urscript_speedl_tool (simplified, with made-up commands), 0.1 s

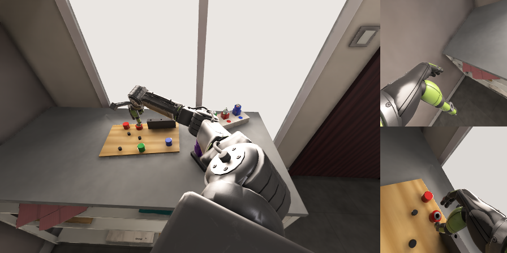R -278 511 630, 0 100 1, -55 -1 83, 49, tips 15 15 124, 24 78 125, 6 78 125, -10 40 66, -21 39 59. L -546 343 72, 0 100 0, 89 0 -46, 96, tips 15 12 123, 21 -106 124, 4 -106 125, -13 -107 122, -28 -104 102. Base. Head -63 41. Camera 574, 0 66 75, 100 0 0

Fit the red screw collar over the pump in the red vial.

right: speedl(in_tool([-0.001, -0.009, 0.067, 0.00, 0.00, 0.00]), a=5)
right: rq_move(125)
right: set_thumb([0.000, 0.000, 0.000])
right: set_index([0.000, 0.000, 0.000])
right: set_middle([0.000, 0.000, 0.000])
right: set_ring([0.000, 0.000, 0.000])
right: set_little([0.000, 0.000, 0.000])
left: speedl(in_tool([0.000, 0.000, 0.000, 0.00, 0.00, 0.00]), a=5)
left: rq_move(0)
left: set_thumb([0.000, 0.000, 0.000])
left: set_index([0.000, 0.000, 0.000])
left: set_middle([0.000, 0.000, 0.000])
left: set_ring([0.000, 0.000, 0.000])
left: set_little([0.000, 0.000, 0.000])
set_base([0.000, 0.000, 0.00])
set_head([0.00, 0.00])
